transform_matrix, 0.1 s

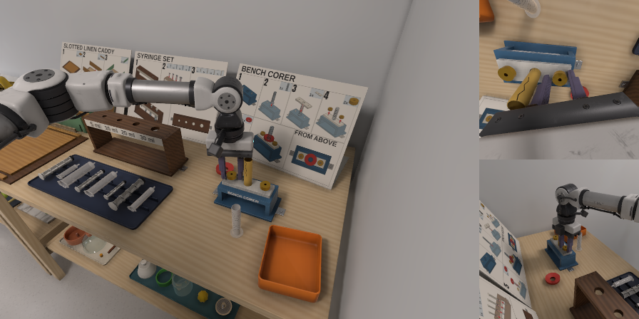R 754 -290 87, 1 -1 -100, -25 97 -1, 34. Base. Camera 272 -501 529, 74 29 -60, 36 -93 -1
matrix: -0.969 -0.249 0.006 0.754 -0.249 0.969 -0.008 -0.290 -0.004 -0.010 -1.000 0.087; gripper: 0.034
base: 0.000 0.000 0.000

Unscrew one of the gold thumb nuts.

matrix: -0.971 0.237 0.008 0.754 0.237 0.971 -0.003 -0.290 -0.009 -0.001 -1.000 0.086
